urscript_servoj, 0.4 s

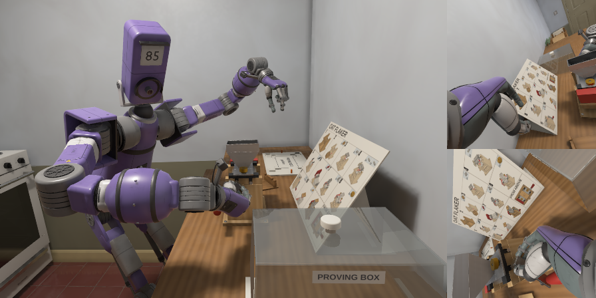R joints 107 48 -83 84 142 -58 52, 526 -49 135, -50 86 -2, 61 34 -71, 16, tips 14 31 124, 24 61 125, 5 62 125, -10 43 56. L joints 148 80 -80 103 102 -77 2, 488 339 317, 18 -8 -98, -89 41 -20, 20, tips 15 -22 124, 16 -71 126, 6 -43 74, -10 -40 66. Torso joints 371. Base. Camera 911 -657 437, -55 79 -25, 83 56 -6
servoj([1.8757, 0.8334, -1.4429, 1.4692, 2.4821, -1.0200, 0.9058]) # right
rq_move(214) # right
set_thumb([0.014, 0.031, 0.124]) # right
set_index([0.024, 0.061, 0.125]) # right
set_middle([0.005, 0.062, 0.125]) # right
set_ring([-0.010, 0.043, 0.056]) # right
servoj([2.5860, 1.3949, -1.3919, 1.7920, 1.7882, -1.3355, 0.0420]) # left
rq_move(201) # left
set_thumb([0.015, -0.022, 0.124]) # left
set_index([0.016, -0.071, 0.126]) # left
set_middle([0.006, -0.043, 0.074]) # left
set_ring([-0.010, -0.040, 0.066]) # left
set_torso([0.371])
set_base([0.000, 0.000, 0.0000])

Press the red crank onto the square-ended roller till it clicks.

servoj([1.8756, 0.8327, -1.4434, 1.4757, 2.4796, -1.0147, 0.9113]) # right
rq_move(252) # right
set_thumb([0.019, 0.064, 0.109]) # right
set_index([0.021, 0.045, 0.119]) # right
set_middle([0.005, 0.044, 0.115]) # right
rq_move(202) # left
set_thumb([0.014, -0.022, 0.124]) # left
set_index([0.015, -0.071, 0.126]) # left
set_base([0.000, 0.000, -0.0002])
